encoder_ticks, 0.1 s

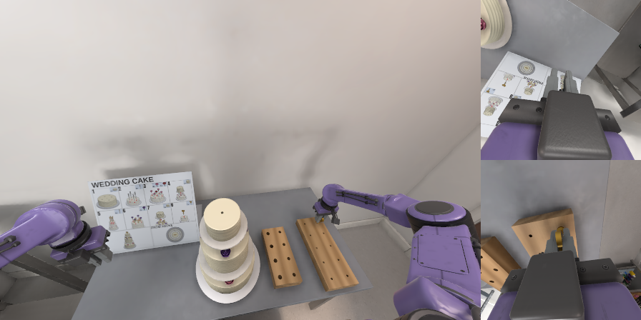R joints 86 63 52 71 -60 -59 24, 482 -510 71, 0 0 -100, -9 -100 0, 12. L joints 119 84 58 125 -57 -104 -98, 401 342 300, 0 0 -100, -17 99 0, 15. Torso joints 822. Base. Camera 134 -18 829, 76 -16 -63, -21 -98 0
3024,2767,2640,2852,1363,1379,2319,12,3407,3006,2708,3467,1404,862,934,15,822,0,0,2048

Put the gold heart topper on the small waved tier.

3032,2772,2639,2859,1362,1373,2323,0,3407,3006,2708,3467,1404,862,934,15,822,0,0,2048
